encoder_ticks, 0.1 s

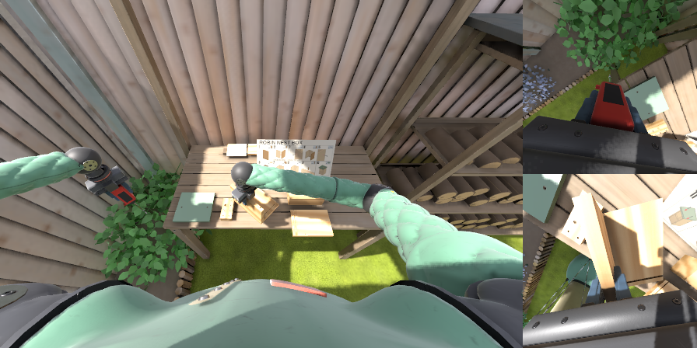R joints 46 23 -79 114 50 -98 36, 535 74 923, 0 0 -100, 74 -67 0, 16. L joints 31 91 -57 119 77 -67 -103, 518 584 1010, 0 -1 -100, 71 -70 0, 42. Torso joints 892. Base. Head 0 52. Camera 137 7 1643, 61 0 -79, 0 -100 0
2569,2312,1152,3342,2612,935,2452,16,2402,3078,1394,3399,2923,1291,871,42,892,0,0,2048,2048,2638

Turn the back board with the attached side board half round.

2545,2288,1190,3318,2588,911,2595,0,2402,3078,1395,3400,2923,1291,872,32,892,0,0,2048,2048,2638
